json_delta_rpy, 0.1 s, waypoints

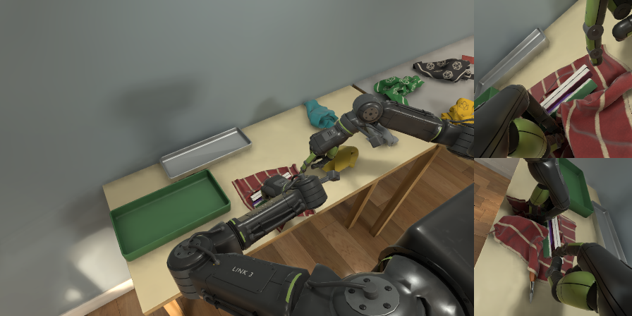R 435 -113 839, -1 -1 -100, 34 94 -1, 0, tips 33 78 95, 29 110 122, 5 40 64, -10 38 59, -22 37 55. L 417 55 795, 4 0 -100, -100 0 -4, 0, tips 14 -40 124, 17 -50 125, 6 -44 67, -10 -42 59, -22 -40 54. Base. Camera 53 390 1515, 59 -32 -74, -50 -87 -2

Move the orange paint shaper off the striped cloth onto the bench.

{"right": {"position": {"x": 0.2, "y": 0.3, "z": -0.2}, "rotation": {"roll": 0.5, "pitch": -0.1, "yaw": -0.2}, "thumb": {"thumb_x": -1.0, "thumb_y": -12.9, "thumb_z": 12.9}, "index": {"index_x": -3.5, "index_y": -0.5, "index_z": 0.5}, "middle": {"middle_x": 0.0, "middle_y": 0.5, "middle_z": 1.4}, "ring": {"ring_x": 0.0, "ring_y": -0.2, "ring_z": 1.0}, "little": {"little_x": 0.2, "little_y": 0.4, "little_z": 0.0}}, "left": {"position": {"x": -0.3, "y": 0.5, "z": -2.3}, "rotation": {"roll": 0.1, "pitch": -0.4, "yaw": 0.1}, "thumb": {"thumb_x": 1.2, "thumb_y": -5.3, "thumb_z": -1.5}, "index": {"index_x": 0.9, "index_y": 5.8, "index_z": -2.0}, "middle": {"middle_x": 0.0, "middle_y": 0.0, "middle_z": 0.4}, "ring": {"ring_x": 0.8, "ring_y": -0.1, "ring_z": 0.7}, "little": {"little_x": 0.4, "little_y": -0.1, "little_z": -0.2}}, "base": {"forward": 0.2, "left": -0.8, "turn_left": 0.0}}
